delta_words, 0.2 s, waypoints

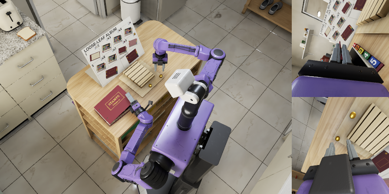R 135 1347 993, 3 99 -11, -100 3 0, 40. L -66 1367 794, -55 -4 83, 16 97 16, 8. Base. Camera 1453, 3 87 50, 100 -3 0

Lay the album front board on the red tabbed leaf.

R right 16 down 22 away 3 tipaway 6 ccw 7 tipleft 2 L down 3 close 8 B500500500
